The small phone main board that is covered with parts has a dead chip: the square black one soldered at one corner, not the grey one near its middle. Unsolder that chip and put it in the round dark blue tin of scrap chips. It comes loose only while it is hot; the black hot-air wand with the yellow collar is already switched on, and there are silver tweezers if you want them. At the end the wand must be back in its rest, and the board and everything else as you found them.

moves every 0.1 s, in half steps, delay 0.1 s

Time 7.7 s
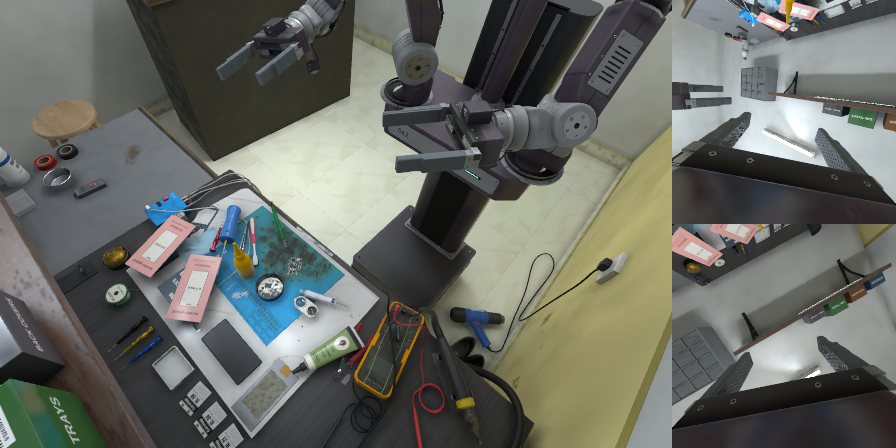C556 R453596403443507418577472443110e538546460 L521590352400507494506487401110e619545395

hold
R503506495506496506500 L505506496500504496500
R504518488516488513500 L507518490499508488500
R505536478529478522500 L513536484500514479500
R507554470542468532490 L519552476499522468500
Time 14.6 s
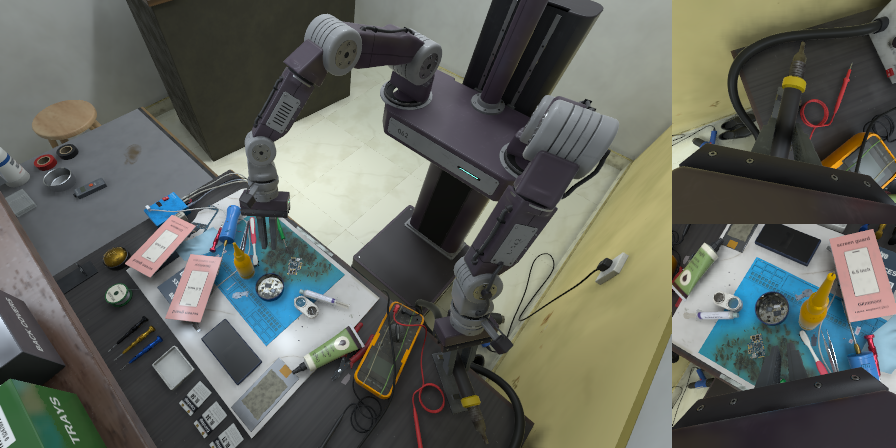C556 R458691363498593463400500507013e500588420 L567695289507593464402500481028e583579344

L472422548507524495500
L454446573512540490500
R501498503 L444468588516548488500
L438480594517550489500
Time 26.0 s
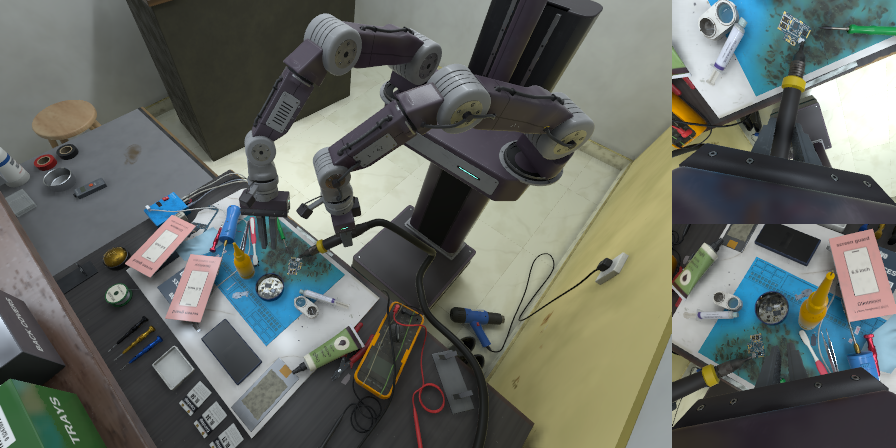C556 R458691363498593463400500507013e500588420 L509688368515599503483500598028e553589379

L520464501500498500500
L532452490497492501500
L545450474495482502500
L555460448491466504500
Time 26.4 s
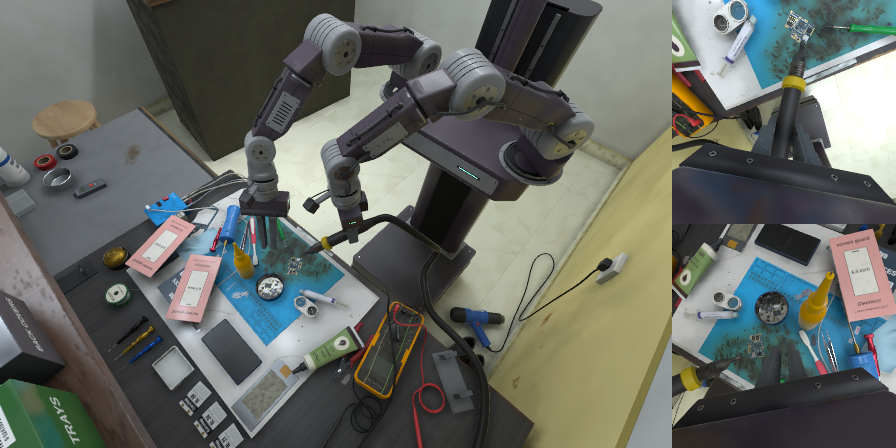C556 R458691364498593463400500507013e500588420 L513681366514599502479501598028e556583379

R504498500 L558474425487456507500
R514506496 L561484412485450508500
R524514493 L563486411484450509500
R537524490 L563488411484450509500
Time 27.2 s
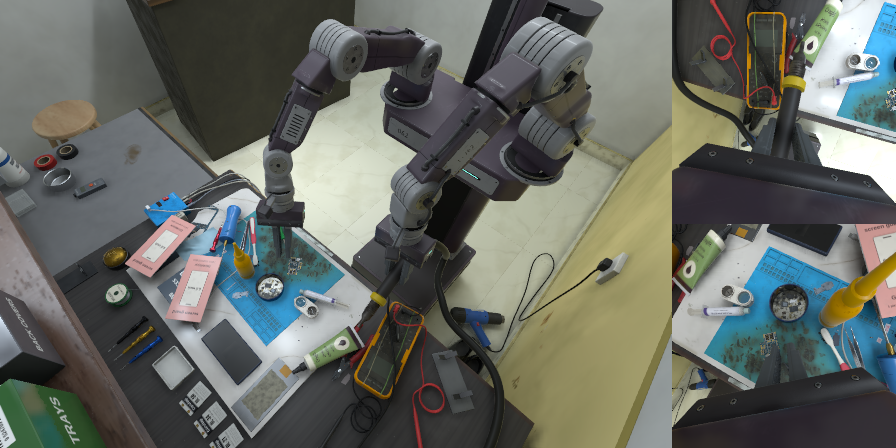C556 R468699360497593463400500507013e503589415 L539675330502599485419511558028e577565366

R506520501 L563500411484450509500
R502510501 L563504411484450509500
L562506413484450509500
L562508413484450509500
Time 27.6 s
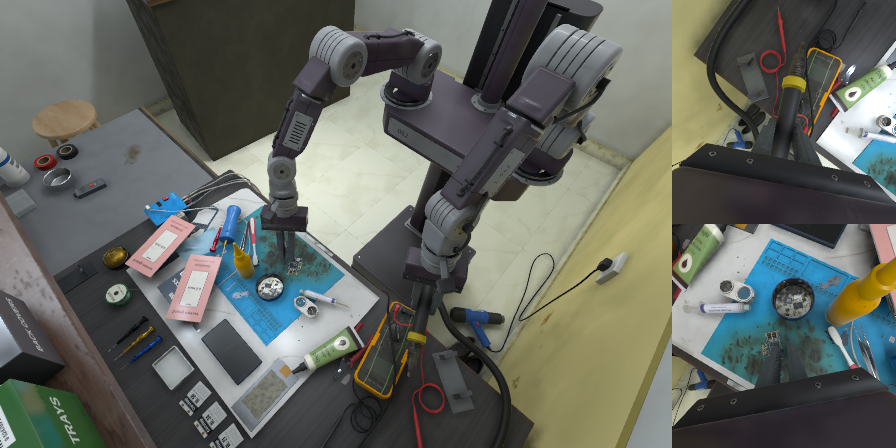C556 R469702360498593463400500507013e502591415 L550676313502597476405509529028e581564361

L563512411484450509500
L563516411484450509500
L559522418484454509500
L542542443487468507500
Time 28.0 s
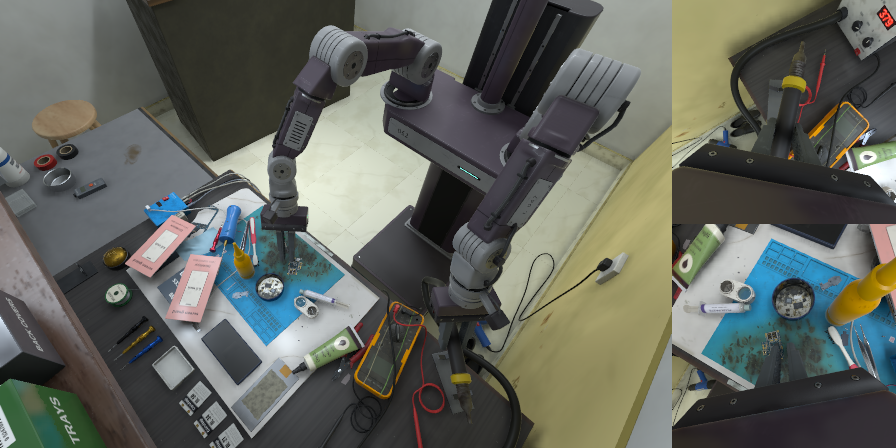C556 R469702360498593463400500507013e502591415 L563680295505594467400503493028e585568353

L524558468491482504500
R501500503 L511554488495492502500
L504540497
L501520503
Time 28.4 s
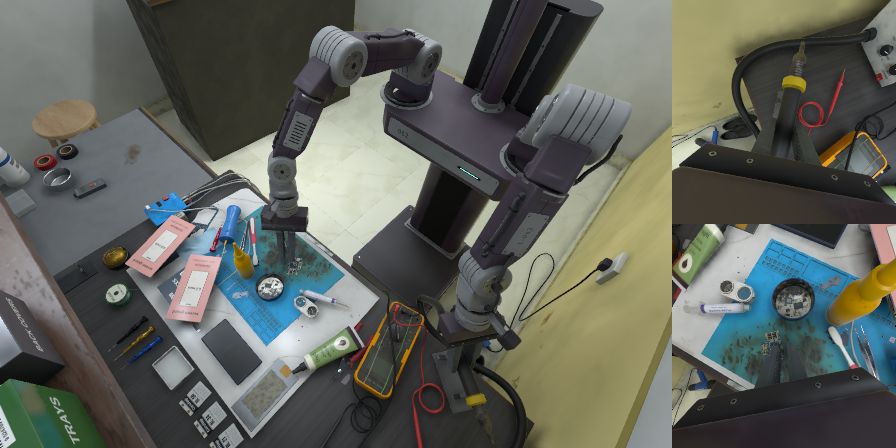C556 R469702360498593463400500507013e502591415 L567691289507593463402500481028e584575345

hold
hold
hold
hold
hold
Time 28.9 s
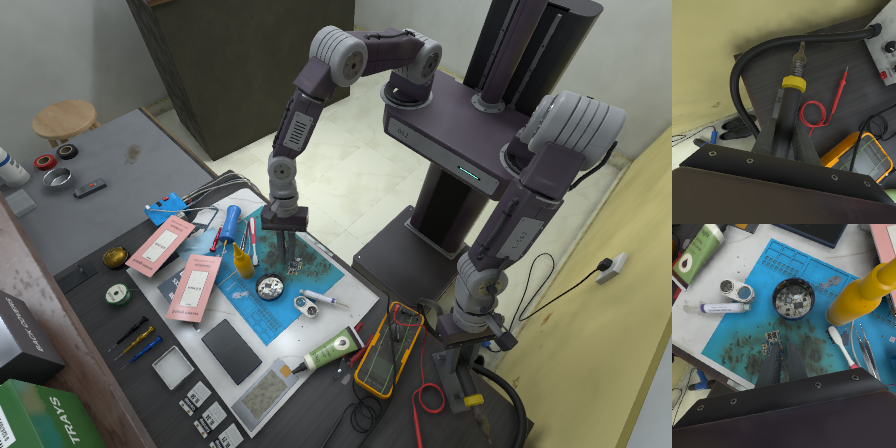C556 R469702360498593463400500507013e502591415 L567693289507593463402500481028e584577344

hold
hold
hold
L499496502
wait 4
R503500499
R502502496
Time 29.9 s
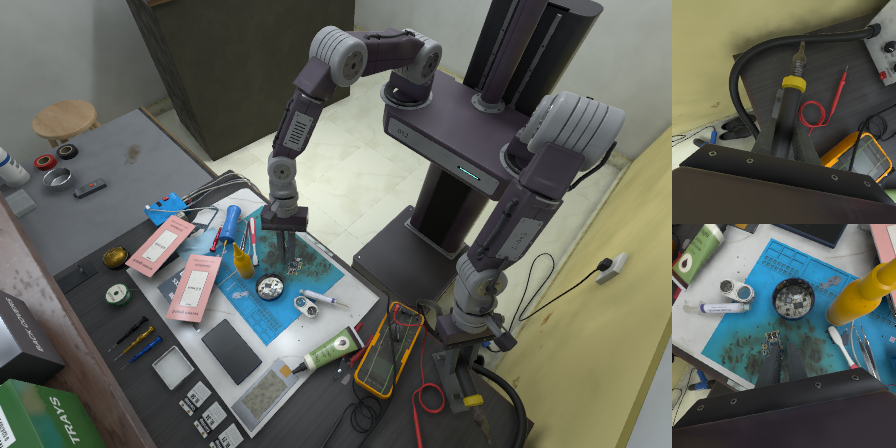C556 R469702360498593463400500507013e502591415 L567693289507593463402500481028e583578344

R501504494
R500504496
hold
R502502501
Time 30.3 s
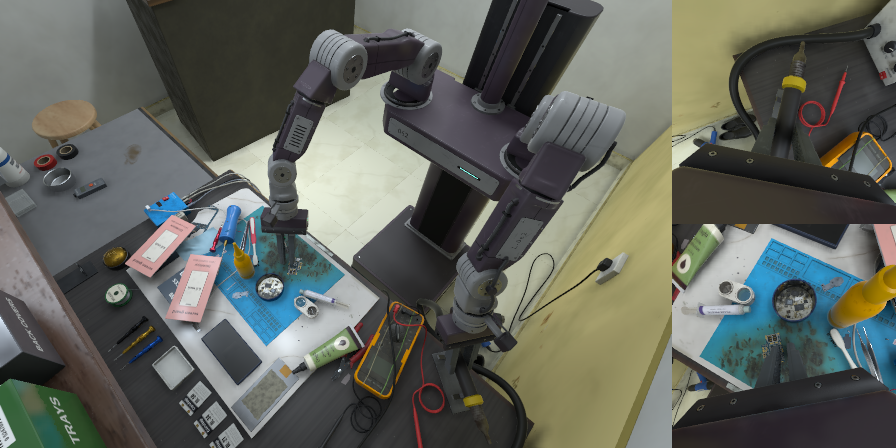C556 R469703359498593463400500507013e502592414 L567693289507593463402500481028e583578344

hold
R502502501
hold
R502502501
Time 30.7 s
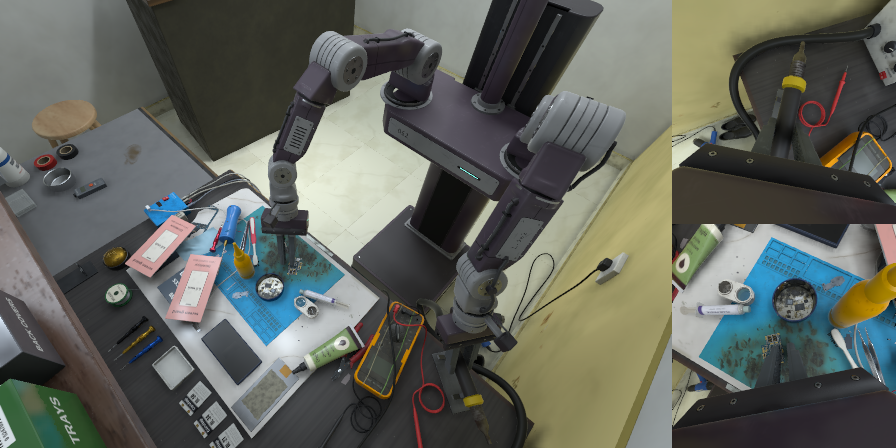C556 R469704358498593463400500507013e502593414 L567693289507593463402500481028e583578344

hold
hold
R502502501
hold
R501498503
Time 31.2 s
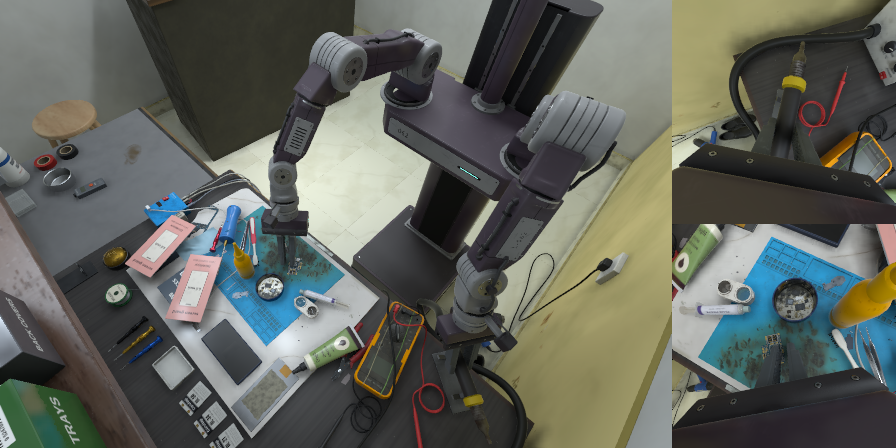C556 R469704358498593463400500507013e502593414 L567693289507593463402500481028e583578344

hold
hold
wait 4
R501500503
R498500504
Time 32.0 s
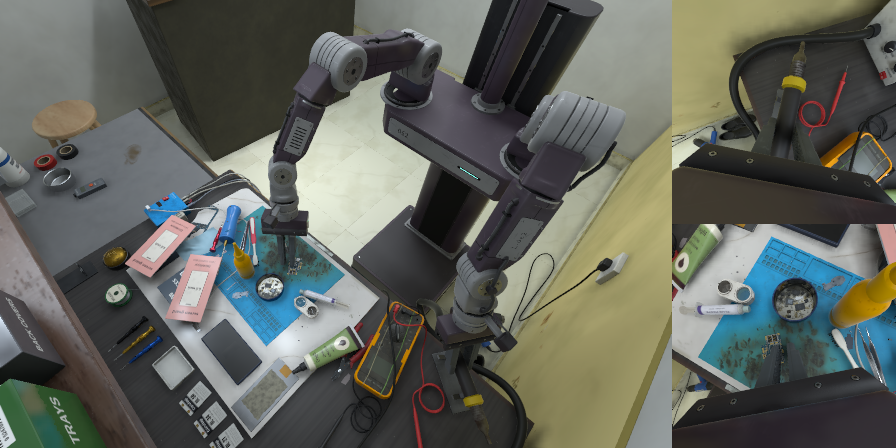C556 R469704358498593463400500507013e502593414 L567693289507593463402500481028e583578344

R497500505
R494500506
R492500507
R491500509
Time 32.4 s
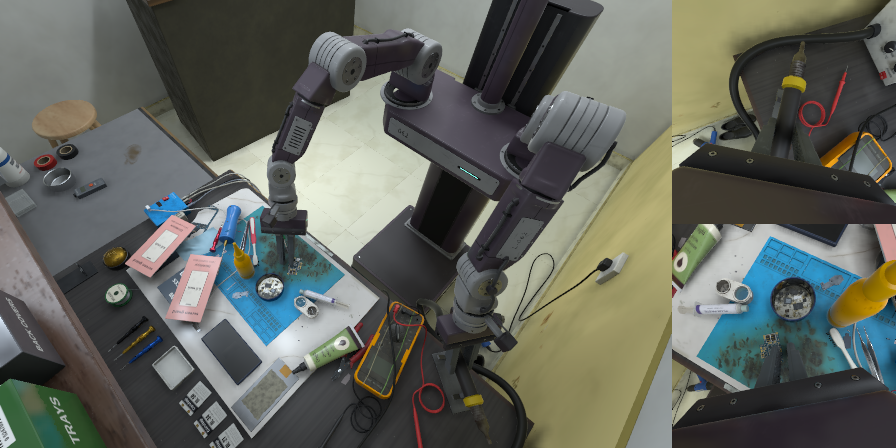C556 R468704359498593463400500507013e502594414 L567693289507593463402500481028e583578344

R494500508
hold
R498500504
R498496504
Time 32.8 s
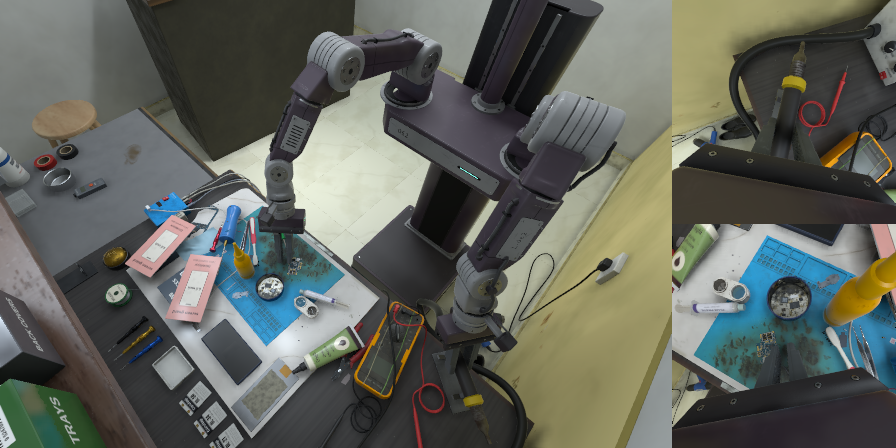C556 R467704360498593463400500507013e501594415 L567693289507593463402500481028e583578344

R501494503
R507492504
R513492505
R517494507
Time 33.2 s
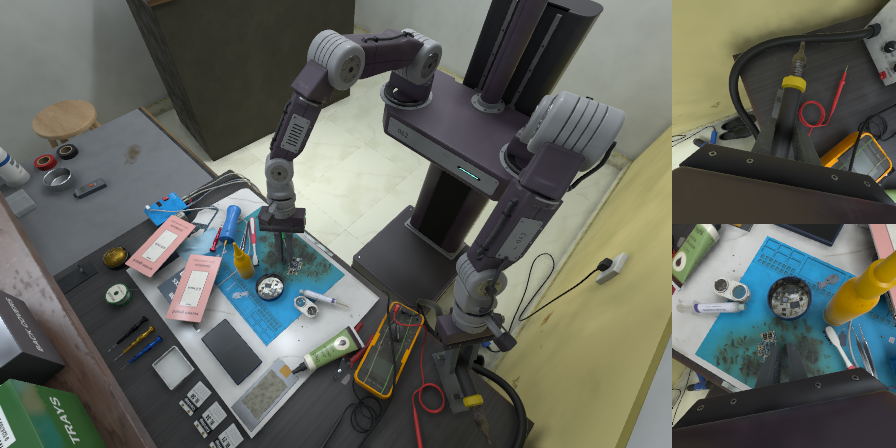C556 R468703360498593463400500507013e501593415 L567693289507593463402500481028e583578344

R516496508
R511500506
R505502503
hold
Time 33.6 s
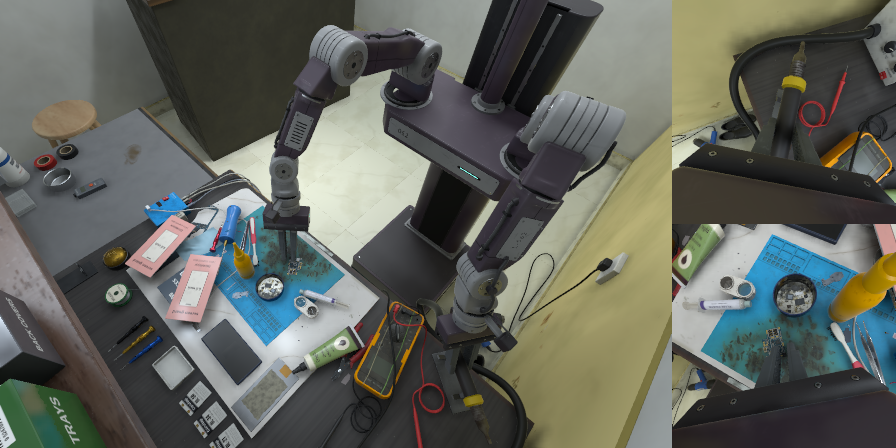C556 R470703361497593463400500507013e502591415 L567693289507593463402500481028e583578344

hold
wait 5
R499500502 L501510503
L501522503
L501532503
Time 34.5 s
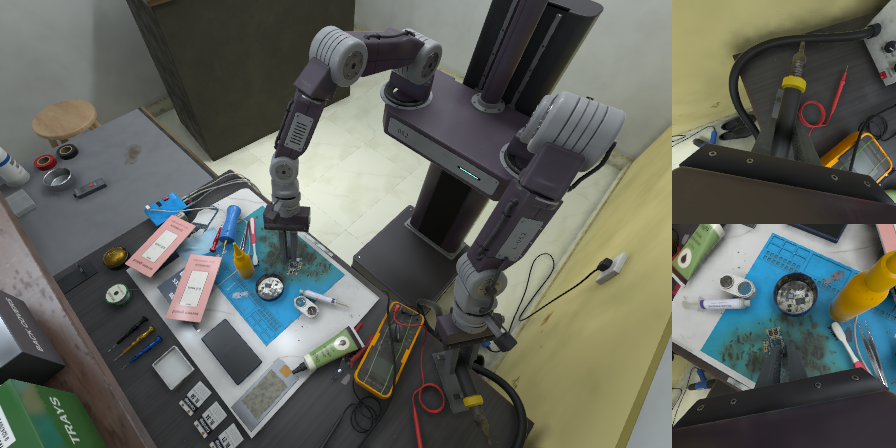C556 R470703361498593463400500507013e502591415 L567695289507593463402500481028e583579343

R501500503 L501534503
R501502503 L501528503
R501504503 L501518503
R501502503 L503514504
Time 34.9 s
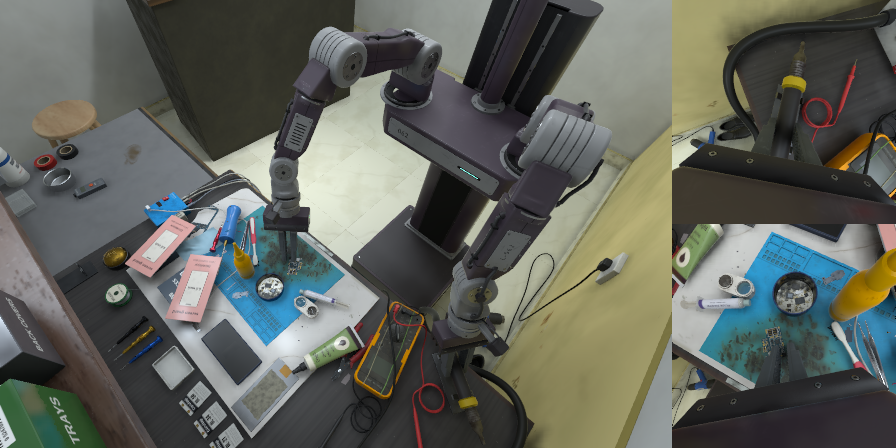C556 R470704361498593463400500507013e502592415 L567702289507593463402500481028e581584341

R501502503 L503512504
hold
L501500503500500500528
hold
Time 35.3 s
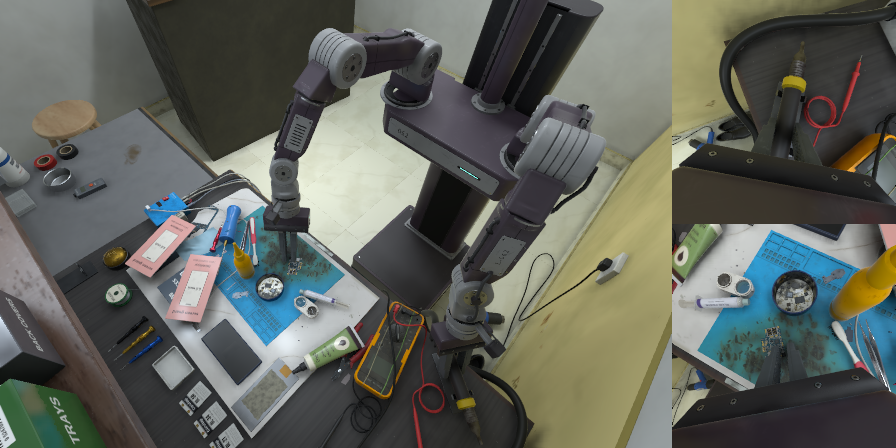C556 R470704361498593463400500507013e502592415 L567704289507593463402500481028e581586341

hold
hold
hold
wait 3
R502500501500500500495 L500486504
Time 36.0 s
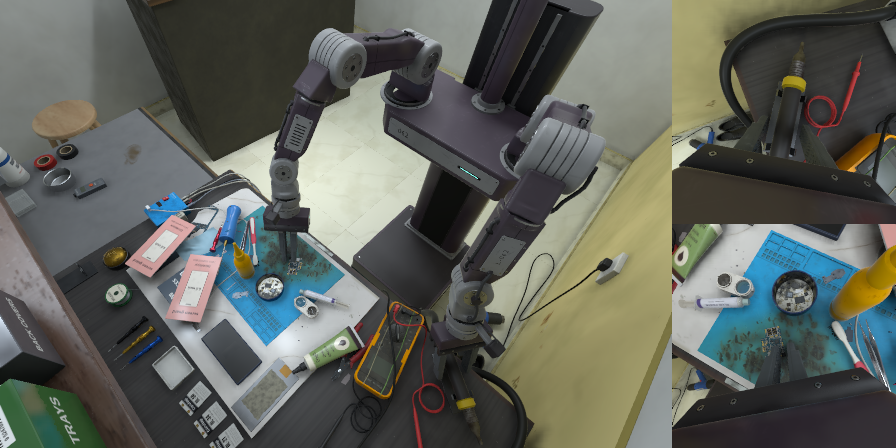C556 R470704361498593463400500507013e502592415 L567704289507593463402500481056e581586341

L500470509
R504498502 L500452513
R504500502500500500497 L497440519
R504500502 L496428529
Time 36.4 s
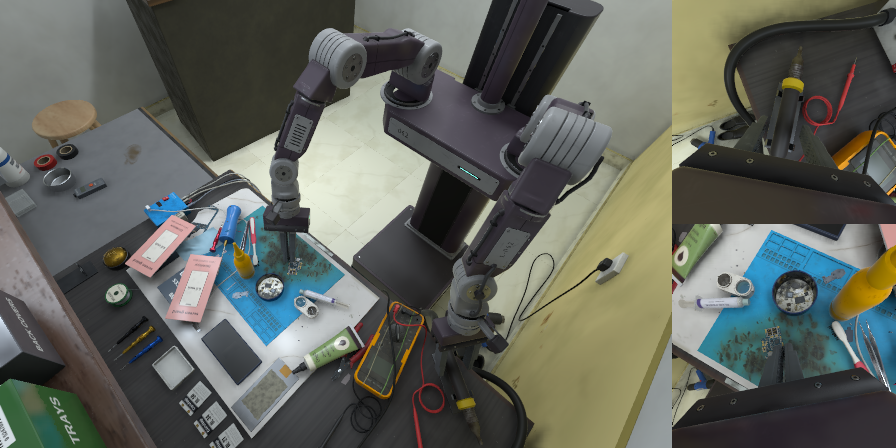C556 R470704361498593463400500507007e502592414 L567699290507593463402500481056e582581343

L494424540
L494430542
L495440538
L498460526
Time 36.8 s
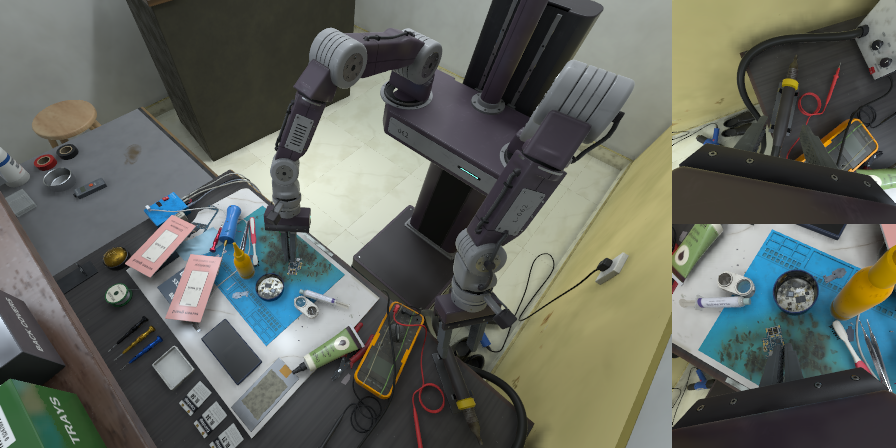C556 R471704361498593463400500507006e502592414 L565682298507593463402499481056e585567354

hold
hold
L502500501500500500500
hold
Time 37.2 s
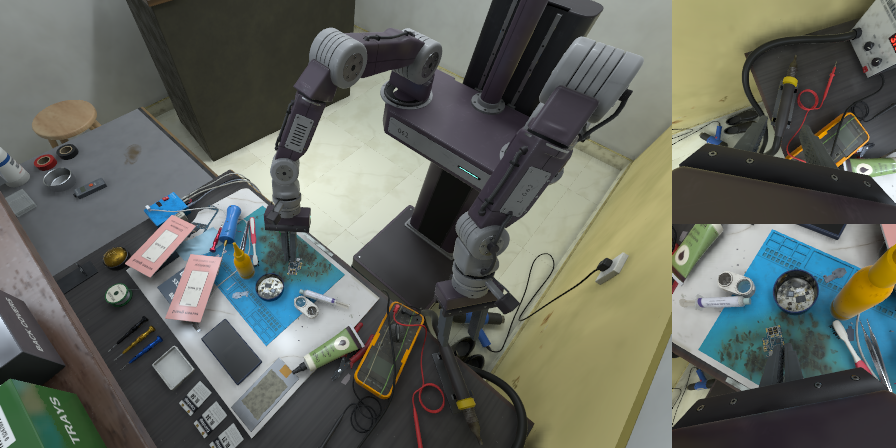C556 R471704361498593463400500507006e502592414 L565679300507593463402500481056e585565355

hold
hold
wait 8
R502498501500500500510
R502498501500500500504
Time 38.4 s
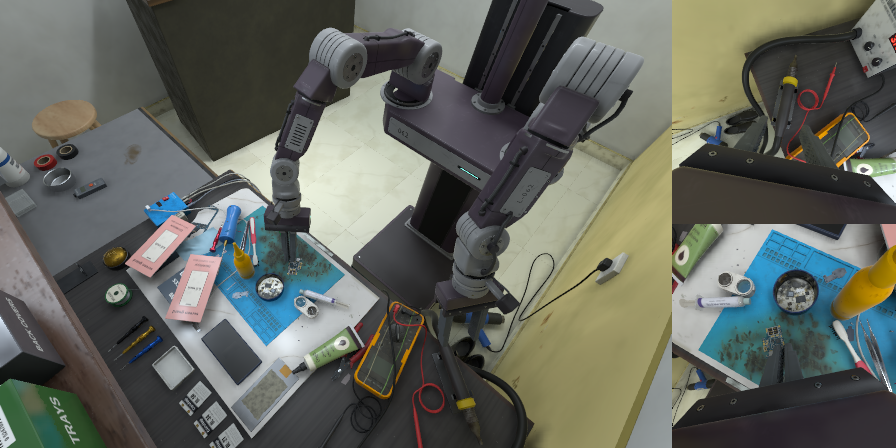C556 R471704361498593463400500507006e502592414 L565679300507593463402500481056e585565355

hold
R502498501500500500492
hold
hold
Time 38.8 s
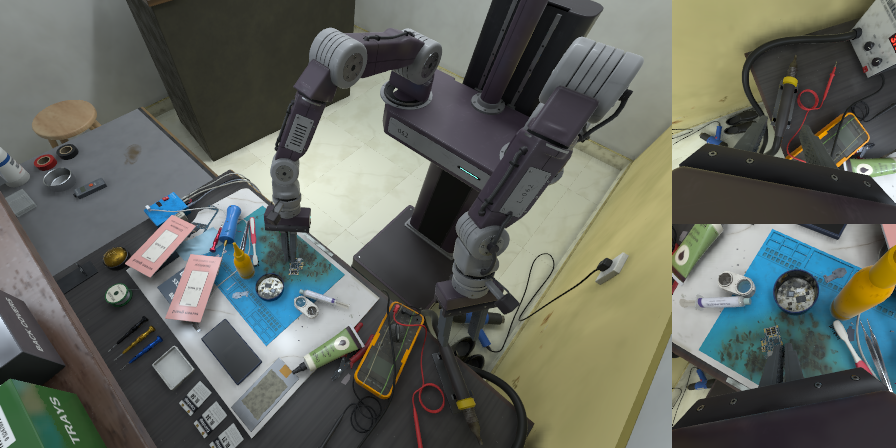C556 R471704361498593463400500507006e502592414 L565679300507593463402500481056e586565355

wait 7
R500496500
R500492500
R500490500
R501490498
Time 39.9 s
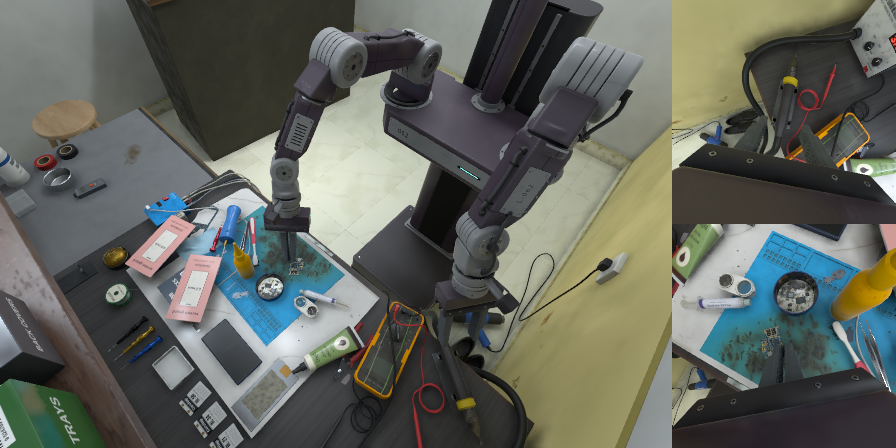C556 R470704361498593463400500507006e502592414 L565679300507593463402500481056e586565355

R501490498
hold
hold
hold
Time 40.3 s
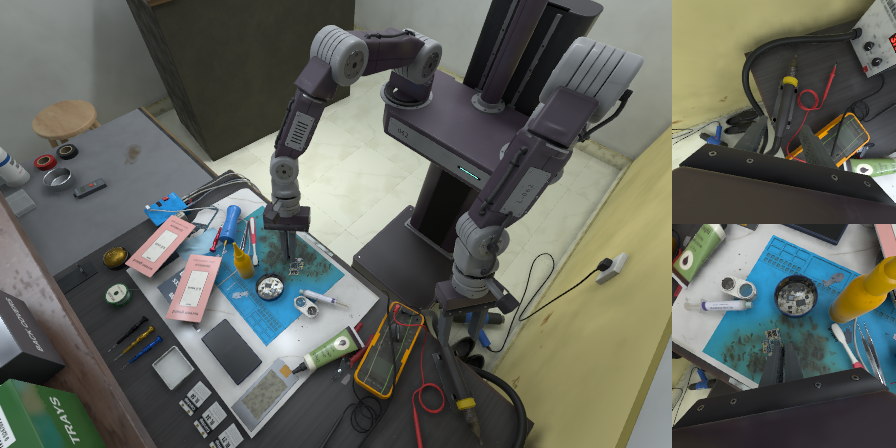C556 R470702361498593463400500507006e503591414 L565679300507593463402500481056e586565355

R501482494
R500466482500504500500
R500466466499516497500
R498476456499528493500 L502498501
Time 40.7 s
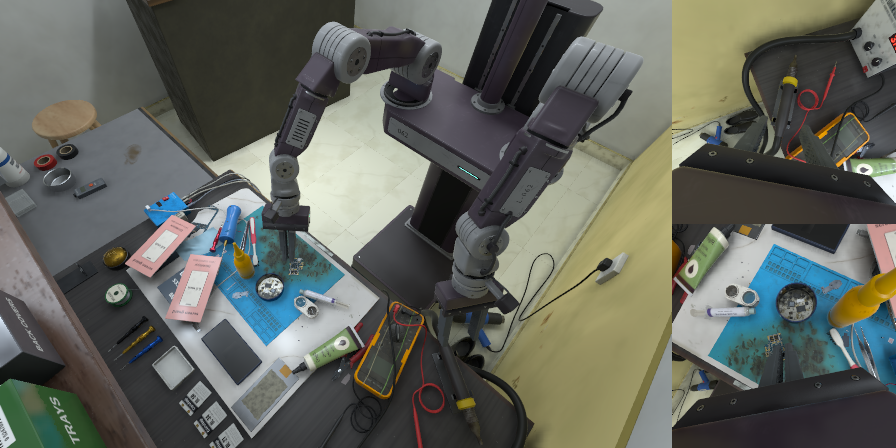C556 R470698358497593463400500509006e504589414 L565679300507593463402500481056e586565355

R497486455499534493500
R491490461501538494500
R489494469503538495500
R488496476505538496500
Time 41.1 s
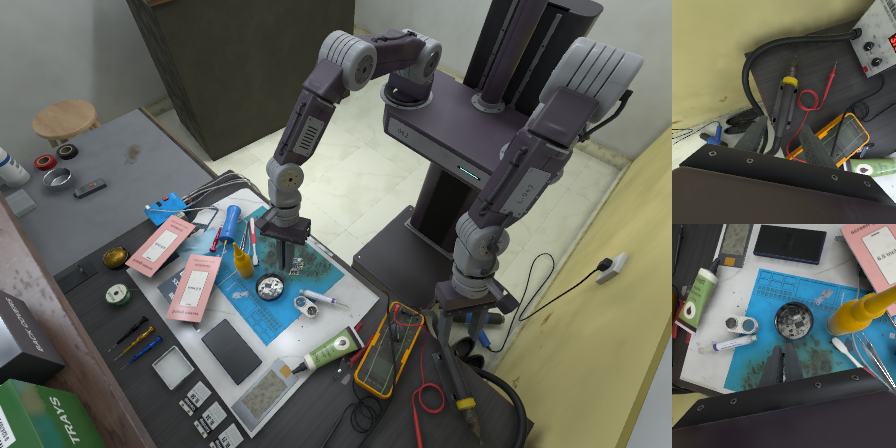C556 R469696349493593465406505534006e507591410 L565679300507593463402500481056e586565355

R487496477505540498500
R484498480505542498500
R482500483504544500500
R480502487503546504500
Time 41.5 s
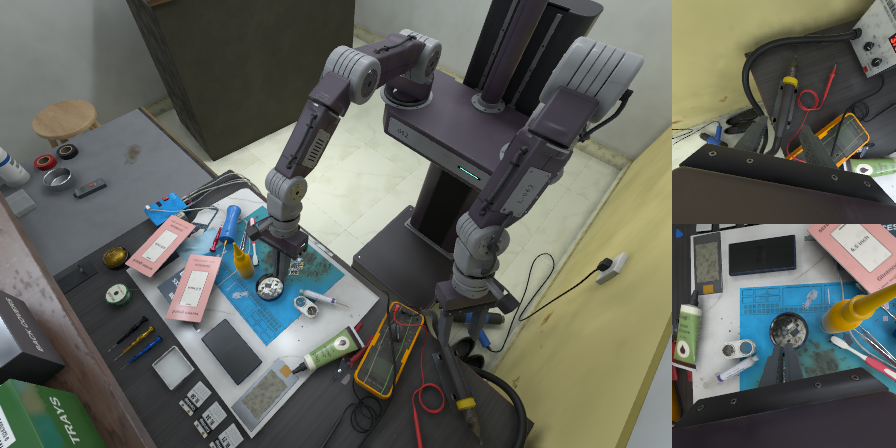C556 R466695344485595472420505559006e509596406 L565679300507593463402500481056e586565355

R480502487502546505500
R480502487501548507500
R479502489500546509500
R480502491499544511500
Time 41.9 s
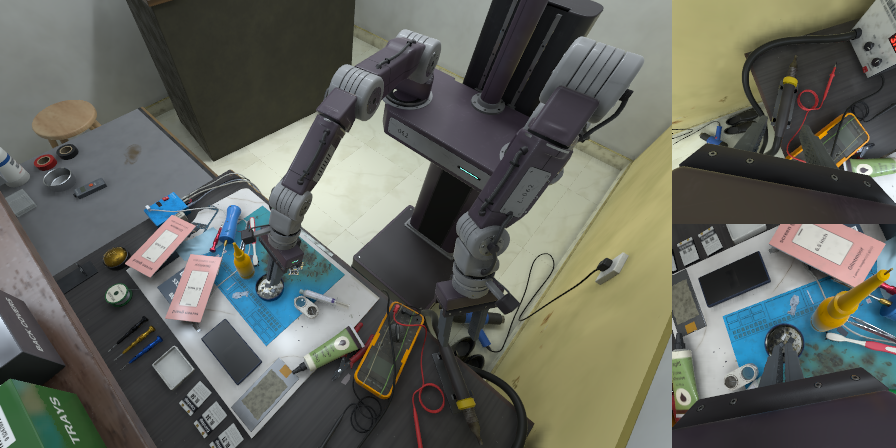C556 R461696341474595481444501583006e511603402 L565679300507593463402500481056e586565355

R485500494498534508500
R488500496497524505500
R495500497498514504500
hold
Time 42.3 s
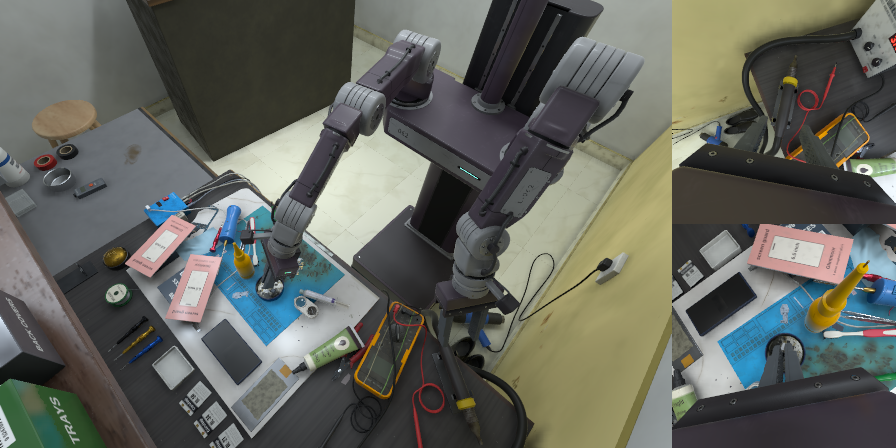C556 R458697340466593487464500593006e514612399 L565679300507593463402500481056e586565355

R501498503499500502500
hold
hold
hold
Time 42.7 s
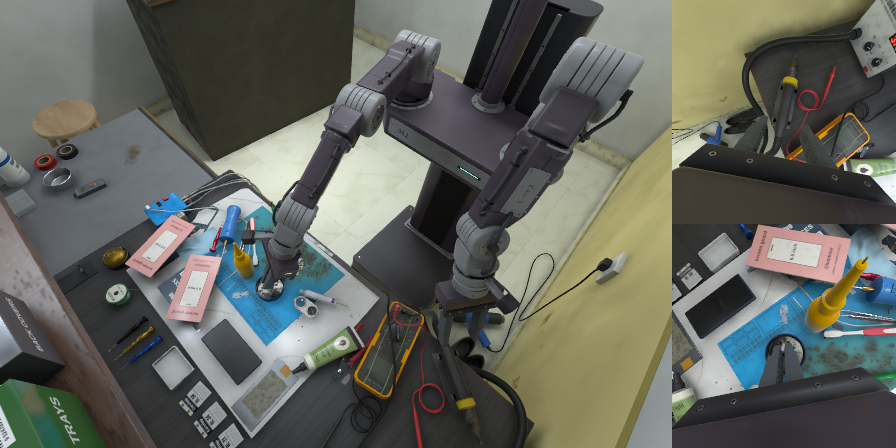C556 R458697340465593487464500593006e514611399 L565679300507593463402500481056e586565355

R502506501
R504514502
R504518505
R504520505
R503520504
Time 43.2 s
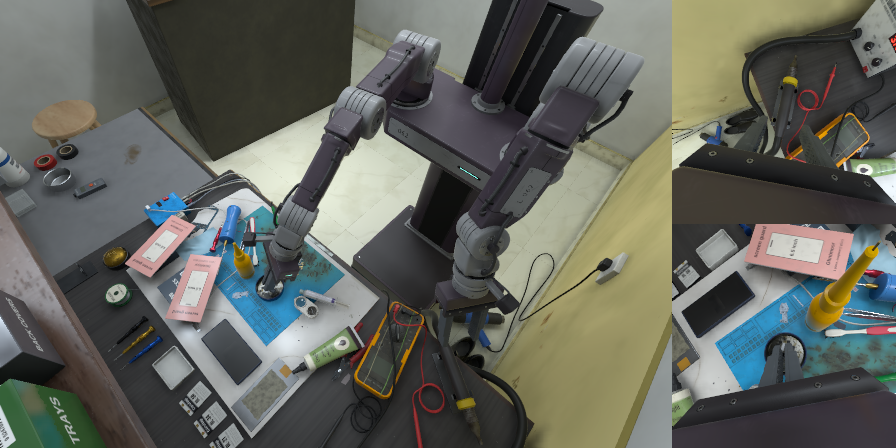C556 R458700340465593487464500593006e514614399 L565679300507593463402500481056e586565355

R504516502
R503508504
R501500503500500500509
hold
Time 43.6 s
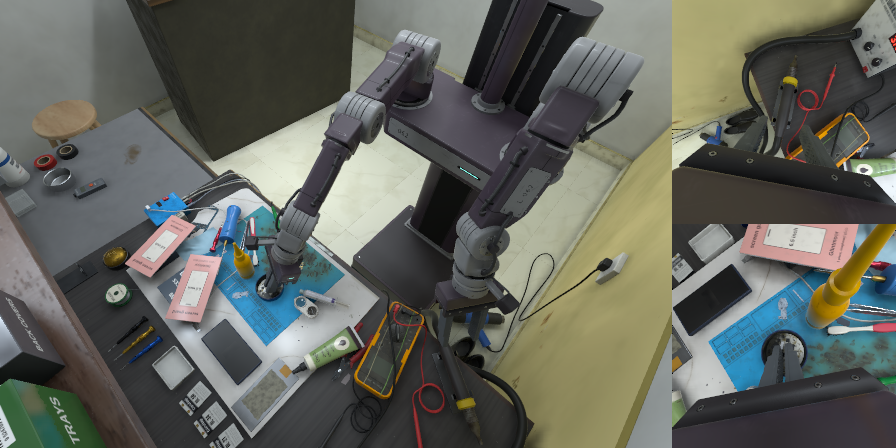C556 R459703340465593487464500593006e514616399 L565679300507593463402500481056e586565355

R501498503
hold
hold
hold
hold
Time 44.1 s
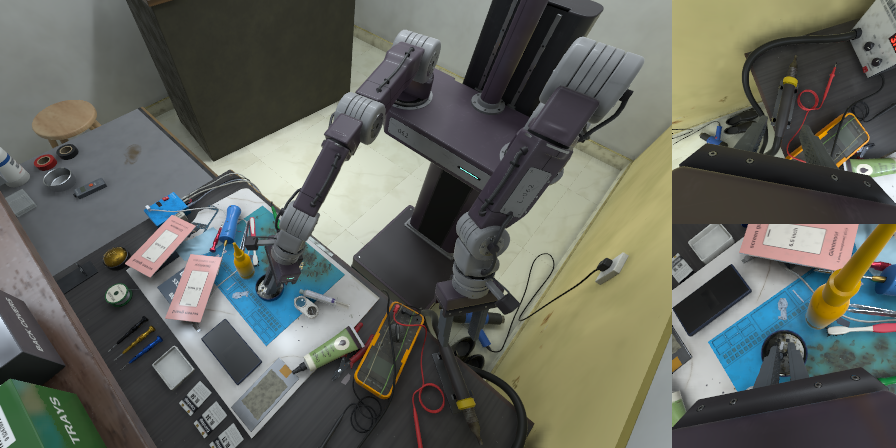C556 R459703340465593487464500593015e514616399 L565679300507593463402500481056e586565355

hold
R503484504
R507468504500500500504
R512448507
R522436510500500500514
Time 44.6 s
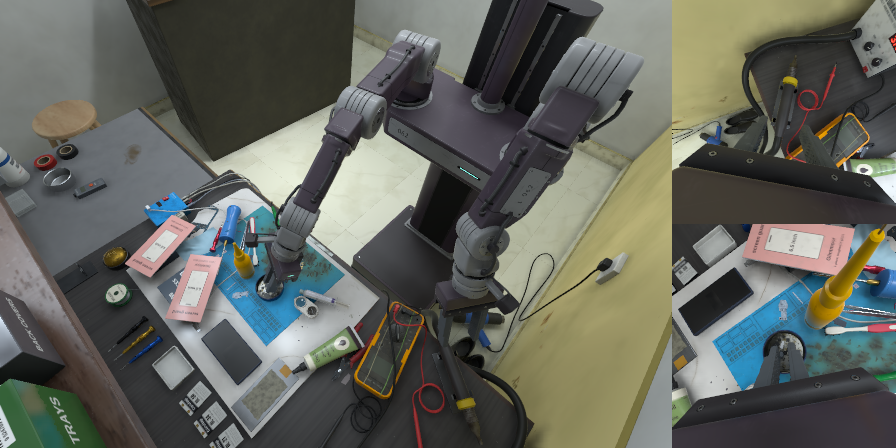C556 R459699340465593487464500593015e514612399 L565679300507593463402500481056e586565355

R534428516
R546426520500500500507
R548430521
R542438518501500498504
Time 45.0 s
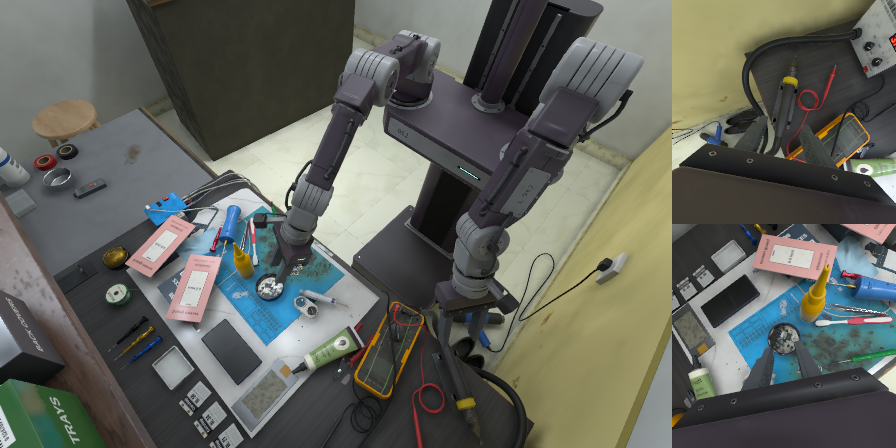C556 R468683343464592486464500593036e519589402 L565679300507593463402500481056e586565355

R531454514
R522468510 L499498502
R512484507
hold
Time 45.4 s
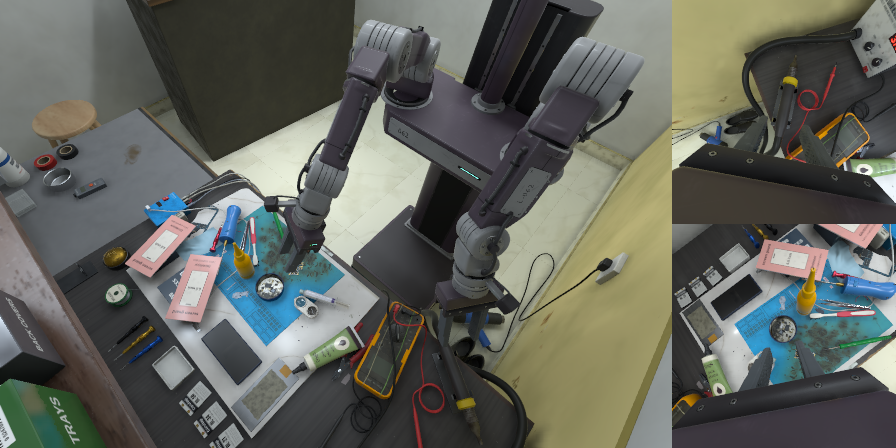C556 R472676345465593486464500593040e522583404 L565679300507593463402500481056e586565355

R501498503
hold
hold
hold
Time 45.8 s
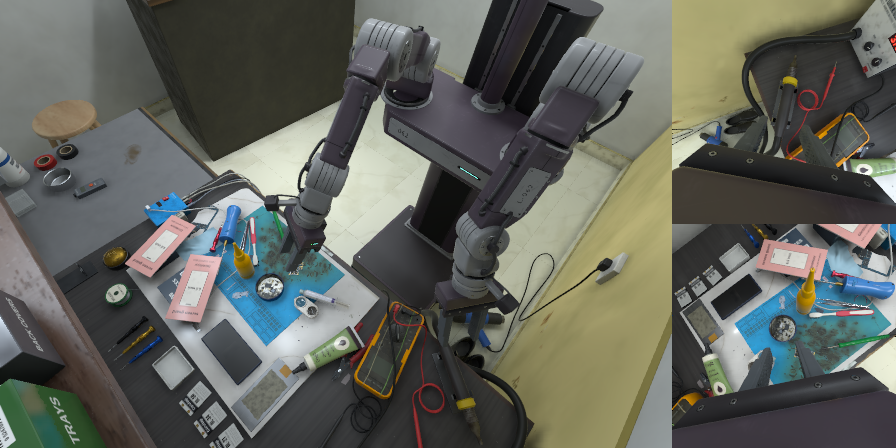C556 R473676345465593487464500593040e523582404 L565679300507593463402500481056e585565355

hold
hold
hold
hold
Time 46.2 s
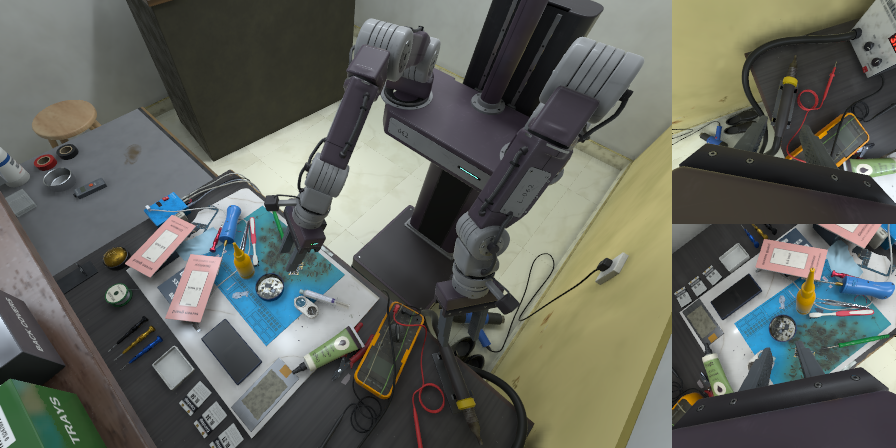C556 R473676345465593487464500593040e522582404 L565679300507593463402500481056e586565355

hold
hold
hold
hold
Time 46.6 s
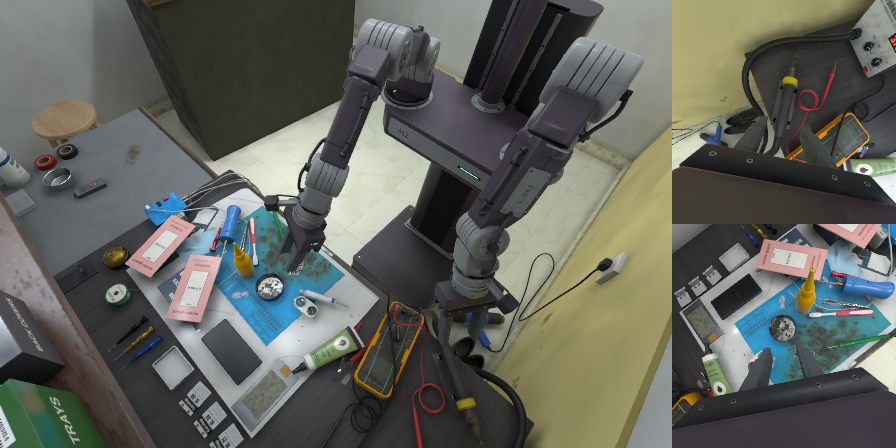C556 R473676345465593487464500593040e522582404 L565679300507593463402500481056e586565355

done
